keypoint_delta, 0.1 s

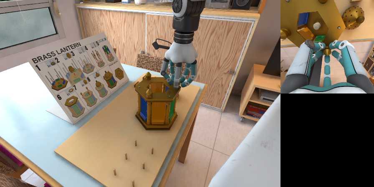R 132 304 502, 0 100 0, 100 0 2, 29, tips 0 -22 146, 21 -7 146, 13 18 146, -14 18 146, -22 -7 146. Camera 488, -1 58 82, 100 1 0

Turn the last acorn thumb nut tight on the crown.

R500500500502500476499499524t500499501i501499501m500500500r500500501l499500500
